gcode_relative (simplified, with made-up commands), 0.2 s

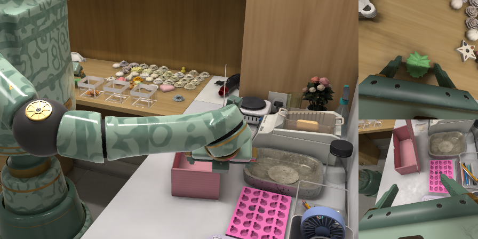R 577 -196 214, -3 67 -74, 100 3 -1, 110. L -109 664 16, 8 60 -79, 99 -13 0, 83. Camera 585 -891 684, -12 87 -47, 99 14 0

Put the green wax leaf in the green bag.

T1 G91 G1 X0.0 Y0.1 Z0.0
T2 G91 G1 X-0.2 Y0.0 Z0.0 A0.1 B-0.3 C0.0 S79.3
